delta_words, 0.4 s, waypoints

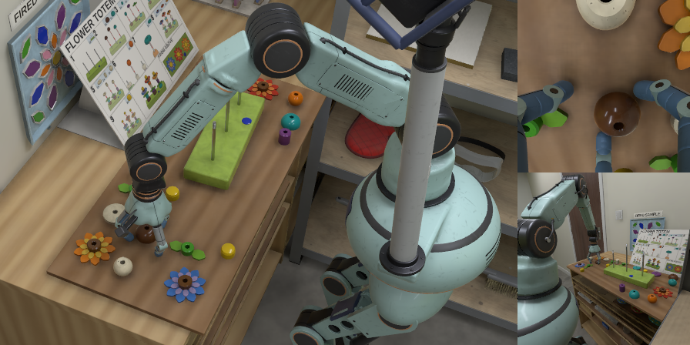R -132 1351 1011, 1 100 0, -50 0 86, 69, tips 0 -43 146, 36 21 147, -36 21 147. Base. Camera 1378, 6 74 67, 100 -8 0

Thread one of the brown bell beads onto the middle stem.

R right 1 tipaway 0 close 24t500513500i490494500m510494500 B500500500
